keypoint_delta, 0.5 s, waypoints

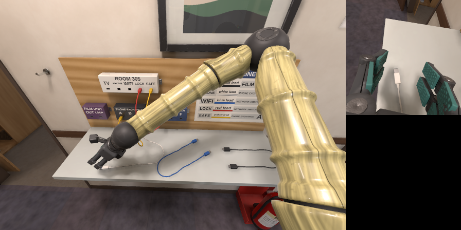R -302 478 359, -67 72 19, 26 -1 96, 65. Head -7 36. Camera 573, 0 59 81, 100 0 0

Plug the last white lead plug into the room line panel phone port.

R499515501502501498499500499
